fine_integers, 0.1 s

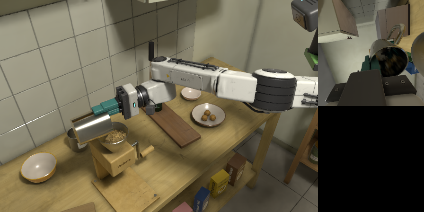R 240 815 420, -61 80 -3, 4 -1 -100, 8. Camera -333 543 938, 76 12 -63, 14 -99 -1
23993,81485,41991,-15292,-5361,4861,766

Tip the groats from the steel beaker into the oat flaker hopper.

22186,78535,44951,-16823,-5972,4469,0
